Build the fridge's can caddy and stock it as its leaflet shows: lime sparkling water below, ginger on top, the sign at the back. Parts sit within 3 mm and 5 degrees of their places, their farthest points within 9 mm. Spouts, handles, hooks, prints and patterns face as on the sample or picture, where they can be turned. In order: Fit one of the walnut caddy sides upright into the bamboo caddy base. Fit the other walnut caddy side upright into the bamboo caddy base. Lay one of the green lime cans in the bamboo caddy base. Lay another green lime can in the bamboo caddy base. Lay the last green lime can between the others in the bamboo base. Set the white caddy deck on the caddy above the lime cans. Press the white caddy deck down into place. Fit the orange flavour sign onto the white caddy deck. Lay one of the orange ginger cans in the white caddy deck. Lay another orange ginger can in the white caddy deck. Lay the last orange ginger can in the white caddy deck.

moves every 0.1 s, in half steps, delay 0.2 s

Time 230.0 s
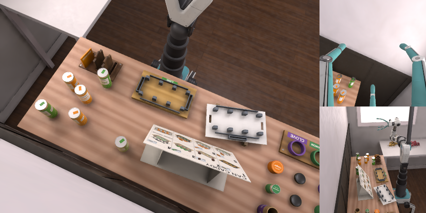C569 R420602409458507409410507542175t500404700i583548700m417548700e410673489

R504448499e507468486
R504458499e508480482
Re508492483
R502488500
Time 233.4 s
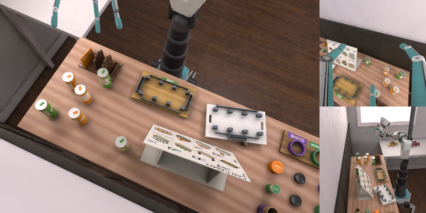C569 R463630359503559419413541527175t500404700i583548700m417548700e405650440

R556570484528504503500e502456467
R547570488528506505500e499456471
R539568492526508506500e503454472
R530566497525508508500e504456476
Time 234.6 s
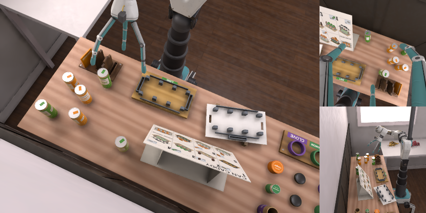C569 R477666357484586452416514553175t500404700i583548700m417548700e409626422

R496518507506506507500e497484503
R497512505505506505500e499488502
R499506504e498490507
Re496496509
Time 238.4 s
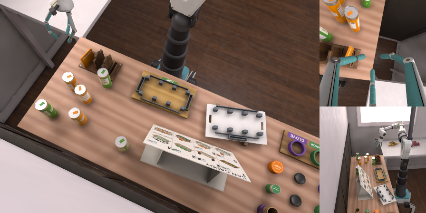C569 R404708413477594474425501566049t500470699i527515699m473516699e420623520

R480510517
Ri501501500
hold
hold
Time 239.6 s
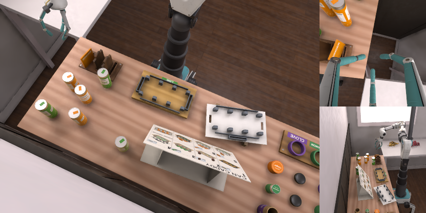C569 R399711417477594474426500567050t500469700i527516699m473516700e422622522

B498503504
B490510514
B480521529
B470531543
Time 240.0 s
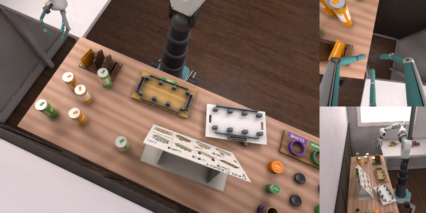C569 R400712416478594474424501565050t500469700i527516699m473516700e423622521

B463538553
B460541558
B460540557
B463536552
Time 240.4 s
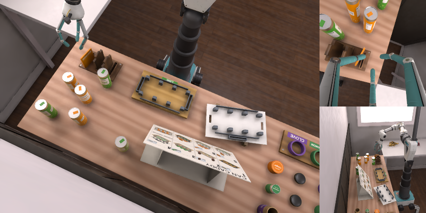C569 R428711401482594471415500553050t500469700i527516699m473516700e433623508

B470529544
B479520531
B490509515
hold
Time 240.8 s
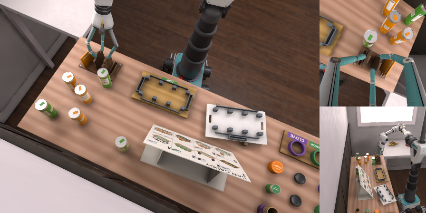C569 R453710392485594469409499542050t500469700i527516699m473516700e443622499

hold
hold
hold
hold
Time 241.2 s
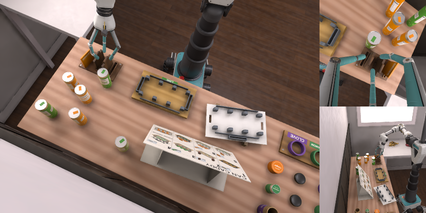C569 R451712392486594469409501541050t500469700i527516699m473516700e443622499

hold
hold
hold
hold
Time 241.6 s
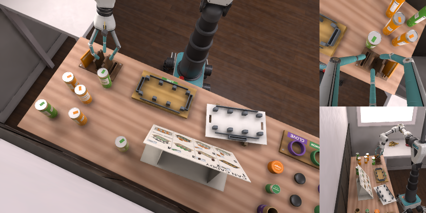C569 R453711391486594469409500541050t500469700i527516699m473516700e443622498

hold
R499508504
R498522507500502500500
R498538507
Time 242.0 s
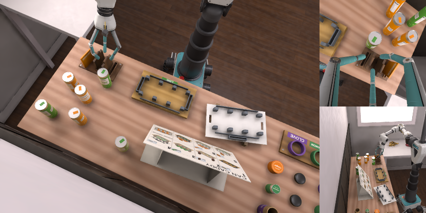C569 R453712392486594469409500541050t500469700i527516699m473516700e443622498

R499550504500502500500
R504556501500502500500
R508554500
R510544499
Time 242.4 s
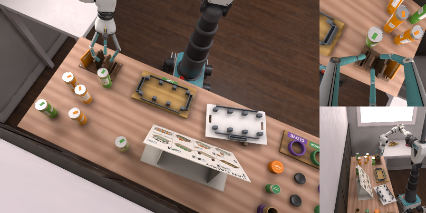C569 R452720392486594469409500542050t500469700i527516699m473516700e443623497

R508532500
R506516499
R504506501
hold
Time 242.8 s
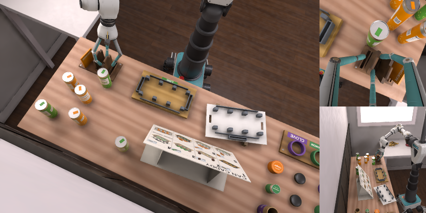C569 R453726392486594469410500543050t500469700i527516699m473516700e442623493

hold
Rt500511500i490494500m510494500
Rt500509501
Rt500510500
Rt500511499
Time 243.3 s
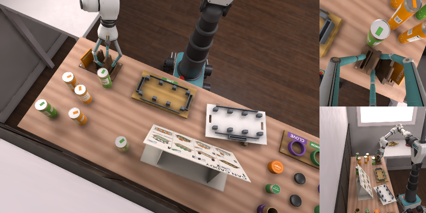C569 R453727392486594469410500543038t500475700i522513699m478513700e441623493

Rt500512499
Rt500511499
Rt500511498
Rt500513497
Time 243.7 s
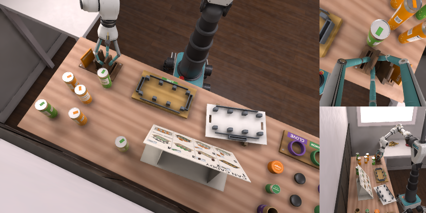C569 R453727392486594469410500543021t500489699i517510699m483510700e442623493

Rt500513496i500498500
Rt500514496i500495500m500496499
Rt500515494i500492499m500492498
Rt500516493i500488498m500488497
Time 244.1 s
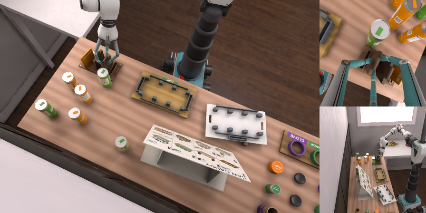C569 R453727392486594469410500543020t500496699i517514700m483514700e442623493

Rt500516493i499485498m501485497
R502496501
R502484501
R502468501
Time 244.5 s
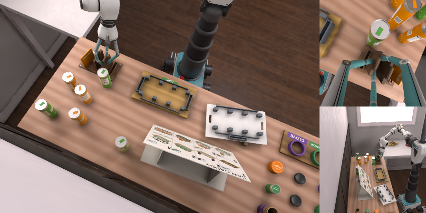C569 R453727392486594469410500543019t500496699i518513700m482513699e442623493

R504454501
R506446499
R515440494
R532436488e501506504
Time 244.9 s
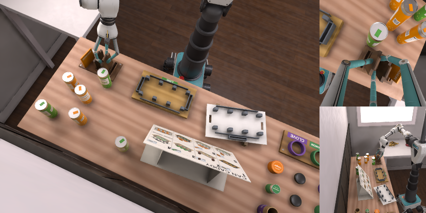C569 R453722392486594469410500543019t500496699i518512700m482513699e442622495

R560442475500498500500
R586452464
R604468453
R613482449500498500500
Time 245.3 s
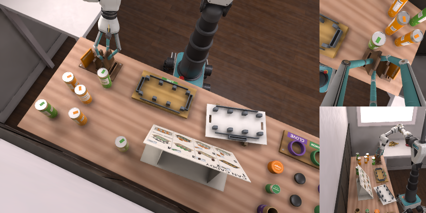C569 R459712389486594469409500542019t500496699i518512700m482513699e441624492

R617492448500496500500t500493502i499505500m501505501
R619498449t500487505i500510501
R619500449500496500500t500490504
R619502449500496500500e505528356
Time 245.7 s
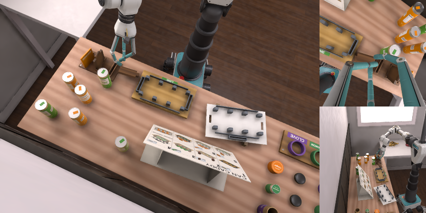C569 R478709380486594469409500541013t500504695i516505699m484506698e437629471

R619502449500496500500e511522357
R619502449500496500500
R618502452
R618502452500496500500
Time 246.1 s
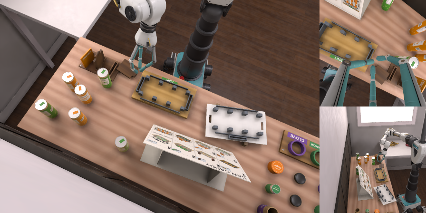C569 R499709371487594469408500539014t500499697i517510699m483510699e439634443

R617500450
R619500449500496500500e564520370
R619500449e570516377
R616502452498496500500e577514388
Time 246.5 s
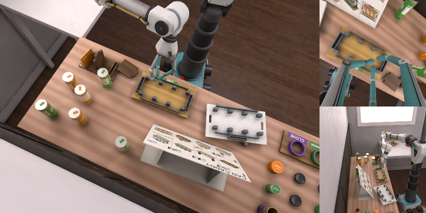C569 R519710362488594469407500537014t500499697i517510699m483510699e449638417

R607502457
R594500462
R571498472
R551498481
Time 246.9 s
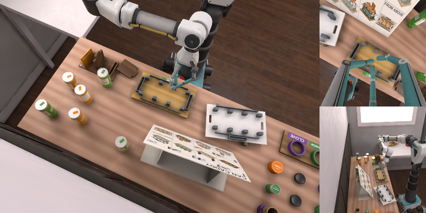C569 R540711352488594468406500535014t500499697i517510699m483510699e464641398

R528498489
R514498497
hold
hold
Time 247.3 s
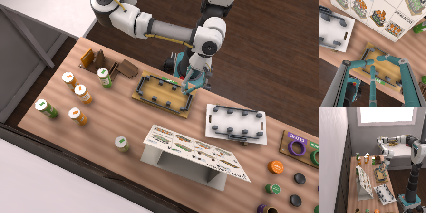C569 R547711350488594468406500535014t500499697i517510699m483510699e469642393

hold
hold
R488500509t500482502i499500500m500499500
R469502518t500477502i504503500m495502500
R442504531502502500500t500476501i509505500m491505500
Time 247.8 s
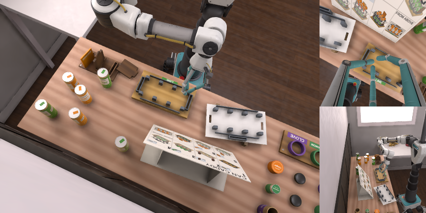C569 R546711350488594468406500535018t500494698i517510699m483510699e469642393

R421506540503504497500t500482500i513508500m487508500
R403508549505506497500t500483500i515508500m486508500
R394510554507506496500t500484500i515509500m485509500
R389510557510508498500t500484500i515509500m485509500
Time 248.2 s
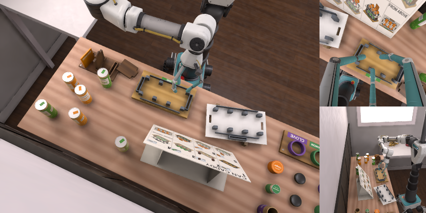C569 R534712356489595469407501537058t500464699i530518699m470518699e458641405

R387510557510508498500t500485500i514508500m486508500
R387510557510508498500t500490500
R387508557508508498500
R387508557508508498500m498501500
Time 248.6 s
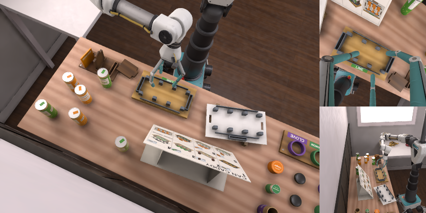C569 R513715366490596475409501541098t500444699i548528700m452528699e444639427

R388508555508508498500
R397508551508508498500
R410506545
R433506536504504499500
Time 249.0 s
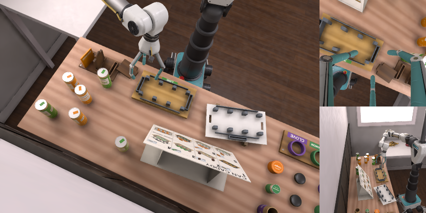C569 R491717377490598481411500546101t500443699i549528699m451529699e438635451

R453504526
R474500513
hold
hold
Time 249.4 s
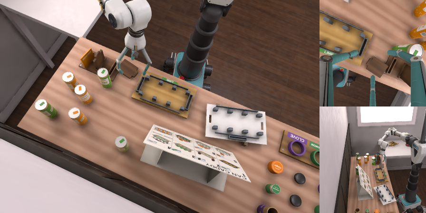C569 R483718381490598482412500547101t500443699i549528699m451529699e437632463

R502498501
hold
R503498503
R501502506502494501500
R501504510507488502500
R499506511514482505500
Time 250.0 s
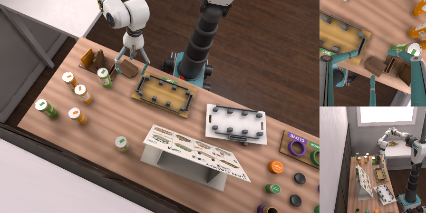C569 R483718381490598482411499545101t500443699i549528699m451529699e437632463

R499506511518476508500
R498506509523472509500
R500506508525468510500e502504458
R500508508528466512500
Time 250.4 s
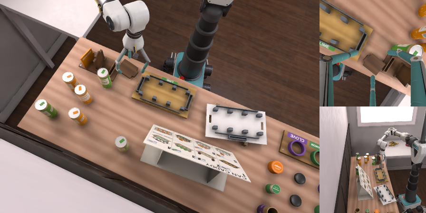C569 R482720383488599492405491531101t500443699i549528699m451529699e437633459

R500508508528464512500
R501508510528464512500
R499508511528464512500
R499508511528466512500
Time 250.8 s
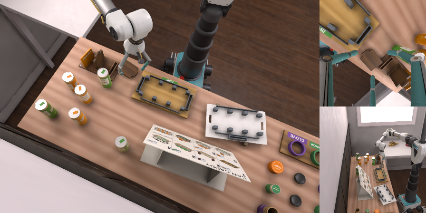C569 R481721385483598504402482511101t500443699i549528699m451529699e438635450

R501508510527466510500
R501508510527466510500
R501508512527464510500
R501508512528464512500
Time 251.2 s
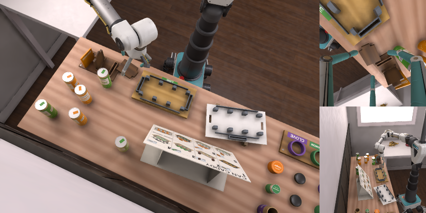C569 R480723388475596515404477487101t500443699i549528699m451529699e440637441

R501508510526466512500
R501510510523468511500
R501508510521472509500
R501508512516478506500
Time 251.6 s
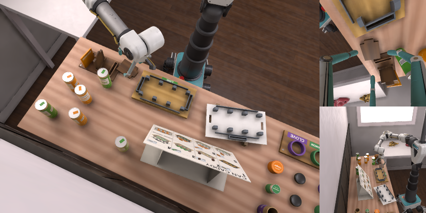C569 R479725390464590524410474464101t500443699i549528699m451529699e442639433

R501508512512484505500
R501504510
R501500506504496501500
hold
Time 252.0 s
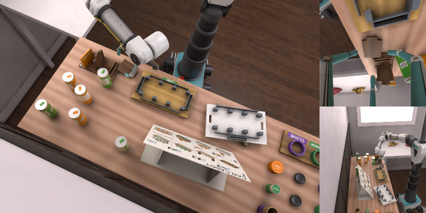C569 R478726392459587527416475452101t500443699i549528699m451529699e444641429

R502498501
hold
R502500501
R502512501
R500526502
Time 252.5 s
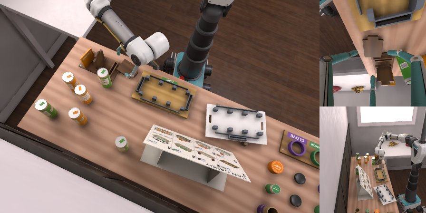C569 R478726392459587528416476451101t500443699i549528699m451529699e444641429

R500536502
R500540502498498500500
R502536501
R502534501
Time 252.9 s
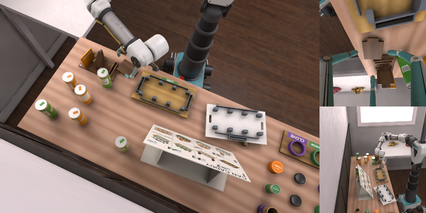C569 R478731392459587528416476451101t500443699i549528699m451529699e445643428

R502532501
R502532501
R502530501
R503526503
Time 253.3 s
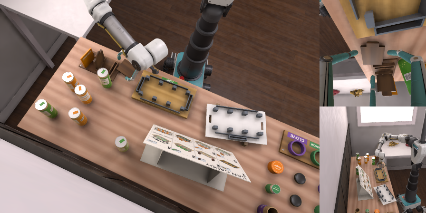C569 R478737392458587527417475451101t500443699i549528699m451529699e445645428

R502516501
hold
Rt500497501i502497501
Rt500496501
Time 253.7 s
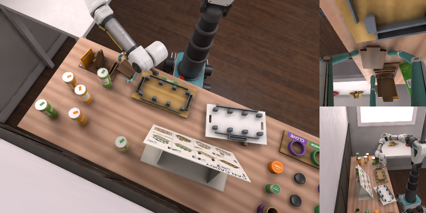C569 R478740392459587527417476450100t500446699i548531699m451529699e446646428

Ri503496501
R498510500t500495501i504495501
R498504500
R500498502t500495500i504494501
R500498502t500495500i505495501
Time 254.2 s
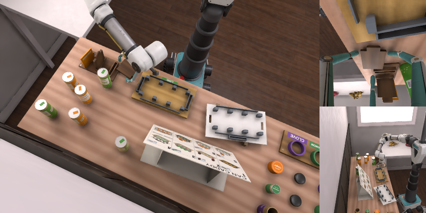C569 R478740392459587527417476450100t500444700i548530699m451529699e445646428

hold
hold
Ri505497500
hold
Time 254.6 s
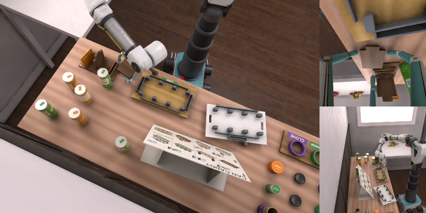C569 R478740392459587526417475451101t500442700i549527700m451529699e445646428

Rt500505500i495498500
hold
hold
Rt500502500
Rt500503500
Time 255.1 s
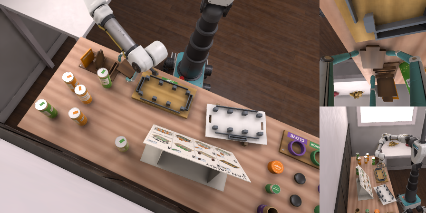C569 R478740392458587527417475451094t500448700i544525700m451529699e445646428

Rt500503500i499500500
Ri498499500
Rt500501500i497499500
Ri498499500
R502496501
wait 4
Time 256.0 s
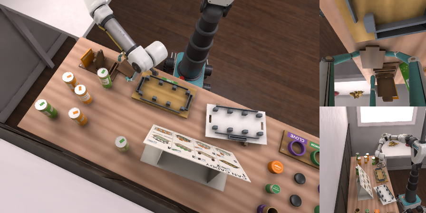C569 R478740392458587527417475451092t500449700i542525700m451529699e445646428

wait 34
R502500501
R502504501
hold
hold
R499492502i498499500
R497482505
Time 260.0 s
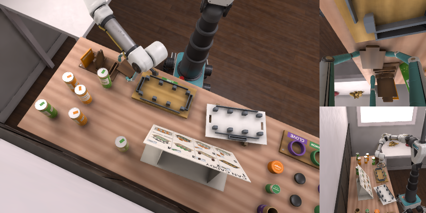C569 R478740392459587527417476450091t500450699i541525700m451529699e446646428

R496474507t500501500i497499500
R496468507t500502500
R494468508i498499500
R493468506
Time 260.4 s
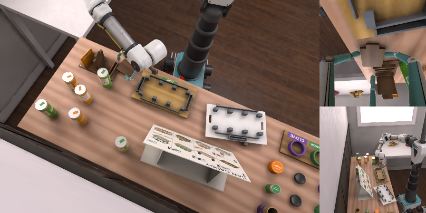C569 R477737393458587526417475450089t500451700i539524700m451529699e445645429

R493468506
R494464508
R492462508e490476519
R490460509
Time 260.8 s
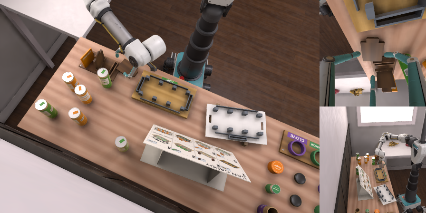C569 R475731394458587526417475451088t500451700i538524700m451529699e443642432

R490456509
R490454511
R488450511
R488450511
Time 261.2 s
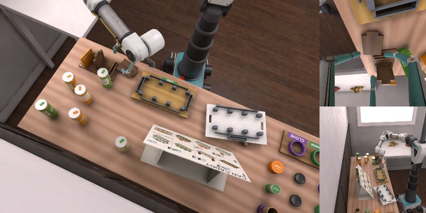C569 R473724395458587526417475451088t500451700i538524700m451529699e442638435

R490456511
R492462508
R497476505
hold
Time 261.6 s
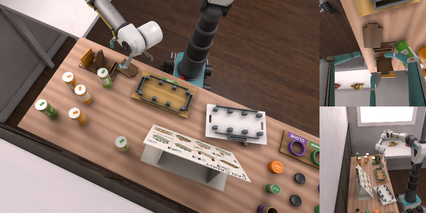C569 R471716397459587526417475451088t500451700i538524700m451529699e440635439

hold
R502496501
hold
Rt500506499i495496499
hold
Rt500505500i496496500
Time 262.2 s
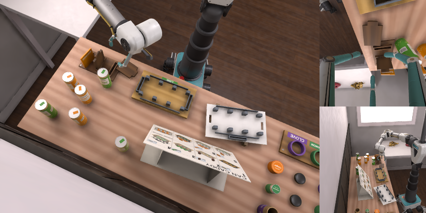C569 R470716397458587527417475451088t500452700i538524700m451529699e440635439

Rt500503500i497497500
Rt500503500i497498500
Rt500503500
Rt500503500
